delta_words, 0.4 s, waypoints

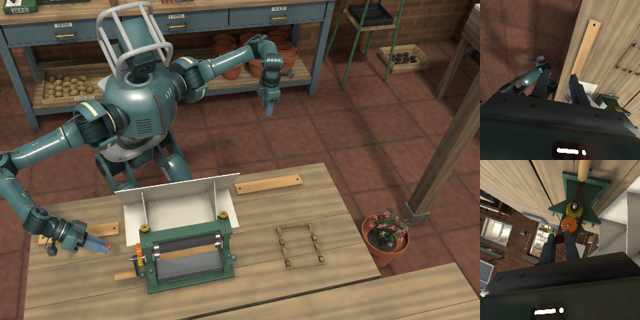R -357 1164 712, 87 49 -8, -20 49 85, 17. L 155 1058 1274, 0 100 0, 25 0 -97, 38. Base. Camera 1372, 4 73 69, 100 -5 0

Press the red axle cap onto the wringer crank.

R right 1 down 84 tipnear 1 ccw 1 close 17 L right 0
